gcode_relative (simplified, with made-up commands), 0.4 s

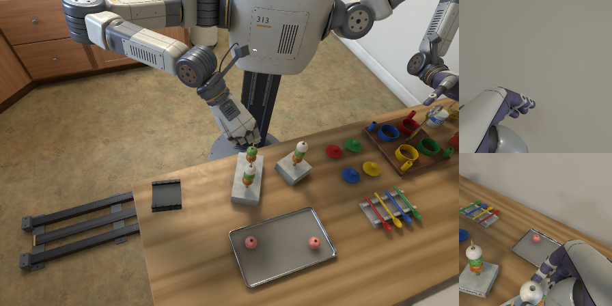R 456 -53 203, -23 33 -91, 81 59 1, 13, tips 15 27 124, 15 67 125, 7 44 67, -10 42 59, -22 40 53. L 371 442 295, 87 -48 -6, -46 -78 -42, 96, tips 15 12 123, 21 -106 124, 4 -106 125, -13 -107 122, -28 -104 102. Base. Camera 921 -95 755, -59 -1 -81, -9 99 5

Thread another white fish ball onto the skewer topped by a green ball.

T1 G91 G1 X-3.8 Y-2.2 Z-0.5 A0.0 B0.2 C0.4 S0.0
